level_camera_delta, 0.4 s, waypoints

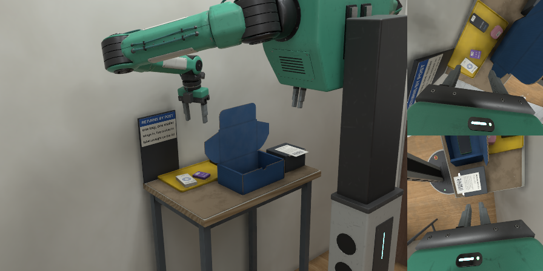R 361 450 1699, -16 98 -14, -61 1 79, 18. L -48 453 1570, 6 99 9, 84 0 -55, 68. Base. Camera 699, -1 32 95, 100 4 0

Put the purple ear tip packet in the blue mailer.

R500500500500500500500 L501669500501500500500 B500500500
